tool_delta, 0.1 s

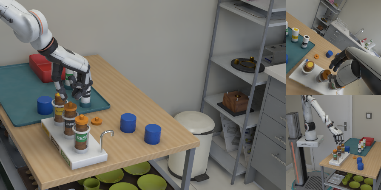R -184 714 1360, 0 100 0, 88 0 47, 19, tips 21 46 177, 34 87 178, 9 87 177, -14 57 94, -30 55 84. Base. Camera 915, 4 46 89, 100 -8 0

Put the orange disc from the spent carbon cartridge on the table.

R500499512500500500499t500500500r500500500l500500500 B500500500
